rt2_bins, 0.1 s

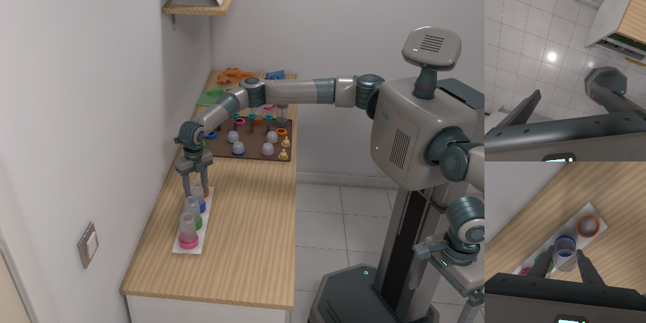R 734 -279 84, 0 0 -100, -97 -26 0, 57. L 406 547 291, 0 0 -100, 0 -100 0, 128. Base. Camera 1032 979 1111, -29 -77 -57, -94 35 1

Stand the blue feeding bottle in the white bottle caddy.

0 128 128 128 128 128 128 149 128 128 128 128 128 128 0 128 128 128
